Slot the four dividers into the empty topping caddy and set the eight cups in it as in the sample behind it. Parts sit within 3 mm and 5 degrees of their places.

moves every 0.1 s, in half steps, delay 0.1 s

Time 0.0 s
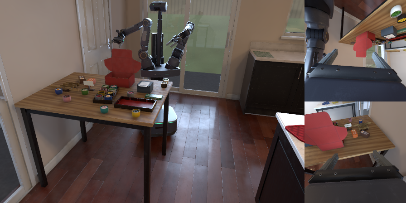C525 R397623850467550420408501538110e484563875 L540614827421554472531496405110e606575919

hold
B501502500
B503506498
B506512496
B509517495
B513523494
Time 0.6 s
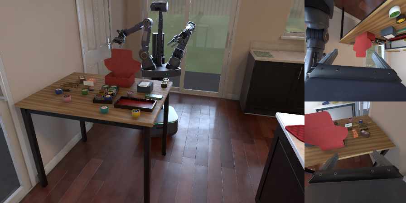C525 R399623850467550420408501539110e487563874 L543614826421555473530495405110e609575918

B516529492
B519535490
B521539489
B523544487
B525548486
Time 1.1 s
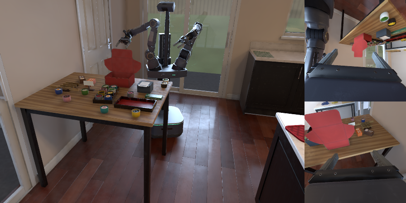C525 R417623848464550421409501542110e504563869 L560614818420555475527495404110e627575909

B528551485
B530554485
B532558484
B532560483
B534563482
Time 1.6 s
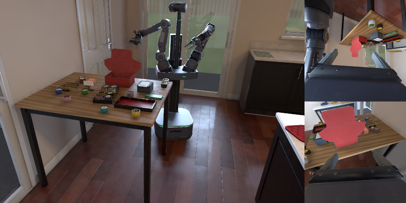C525 R446623842459550423412501547110e532563859 L587614805419555480521495402110e658575892

B534562482
B535565481
B534563482
B534563482
B534563482
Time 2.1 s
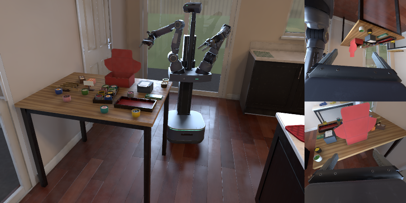C525 R480623834454550426415500553110e567563845 L618614787417554486514496401110e694575869

B534562482
B533560483
B532558483
B530554484
B527550486
